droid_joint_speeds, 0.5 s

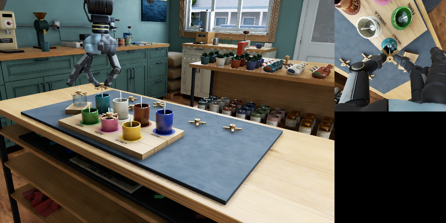R joints 35 46 60 116 130 -52 97, 625 109 154, -3 2 -100, -72 70 3, 16, tips 0 -22 175, 30 109 169, 0 18 178, -30 111 168. Torso joints 575. Camera -6 -642 365, 77 54 -32, 58 -81 3

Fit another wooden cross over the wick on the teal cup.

[-0.06, 0.06, -0.09, 0.01, -0.08, 0.07, 0.05, 0.99, 0.000, 0.000, 0.000, 0.000, 0.003, -0.002, 0.000, 0.000, 0.000, 0.000, 0.000, 0.000, 0.000]
